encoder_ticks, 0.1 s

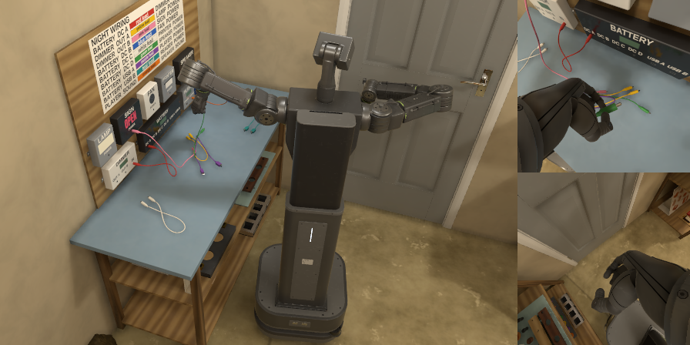R joints 96 63 -108 130 62 -69 165, 457 -185 948, 33 62 -71, 22 -78 -58, 12, tips 14 22 91, 14 57 92, 5 36 62, -8 34 55, -18 33 50. L joints 11 118 -38 112 96 -56 159, 357 536 960, 56 -17 -81, 64 -54 55, 0, tips 14 -29 90, 16 -47 91, 6 -38 52, -9 -36 47, -18 -35 43. Torso joints 712. Base. Camera -1460 127 2120, 77 6 -64, 10 -100 3
3145,2766,820,3528,2754,1259,3926,12,14,22,91,14,57,92,5,36,62,-8,34,55,-18,33,50,2169,3394,1611,3322,3138,1414,3859,0,14,-29,90,16,-47,91,6,-38,52,-9,-36,47,-18,-35,43,712,0,0,2048

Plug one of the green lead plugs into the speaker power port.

3144,2769,820,3526,2754,1263,3922,12,14,22,91,14,57,92,5,36,62,-9,34,55,-18,33,49,2167,3393,1615,3324,3137,1412,3863,0,18,-52,74,20,-26,73,6,-38,52,-9,-36,47,-18,-35,43,712,37,-7,2006
